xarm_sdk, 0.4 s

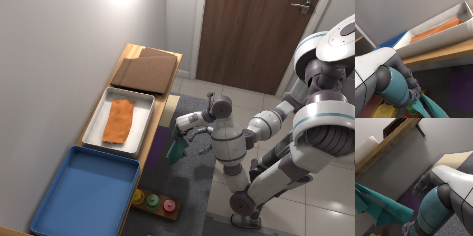R 457 87 157, 68 67 -29, 70 -71 0, 70, tips 21 13 153, 29 103 154, 6 104 154. L 539 163 338, 24 10 -96, -82 -51 -26, 0, tips 20 -47 153, 29 -58 153, 6 -61 153. Base. Camera 420 898 1522, 10 -57 -82, -97 -23 4
right.set_servo_cartesian([457.3, 87.4, 156.6, 179.3, -72.9, 45.1])
right.set_gripper_position(503)
right.move_thumb(21.0, 12.8, 153.0)
right.move_index(29.5, 103.4, 154.2)
right.move_middle(5.9, 103.8, 154.1)
left.set_servo_cartesian([539.3, 162.9, 337.9, -164.9, -2.3, -58.6])
left.set_gripper_position(0)
left.move_thumb(19.6, -47.4, 152.7)
left.move_index(29.2, -58.0, 153.3)
left.move_middle(5.6, -61.3, 153.1)
base.move(0.0, 0.0, 0.0)

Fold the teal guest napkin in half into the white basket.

right.set_servo_cartesian([487.5, 119.9, 147.0, 179.9, -73.7, 40.7])
right.move_thumb(20.6, 12.2, 153.0)
right.move_index(29.5, 103.1, 154.2)
right.move_middle(6.0, 103.9, 154.0)
left.set_servo_cartesian([539.7, 162.8, 338.0, -164.9, -2.3, -58.6])
left.move_thumb(25.0, -75.9, 141.3)
left.move_index(28.5, -40.5, 145.1)
left.move_middle(6.5, -53.6, 149.1)
base.move(0.0, -0.1, 0.0)
